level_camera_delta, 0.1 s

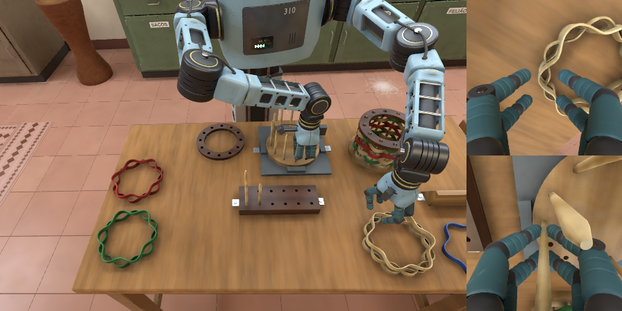R 188 680 574, 0 100 0, 1 0 100, 3, tips 19 -10 132, 19 10 132, -19 6 130, -19 -6 130. L 363 665 361, 0 100 0, 50 0 -87, 31, tips 19 24 131, 19 -23 131, -19 -23 131, -19 23 131. Base. Camera 742, -4 76 65, 100 5 0

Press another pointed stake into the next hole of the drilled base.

R500497500500500499504t500497500i500503500m500503500r500497500 L500500500500500500501t500500500i500500500m500500500r500500500 B500500500
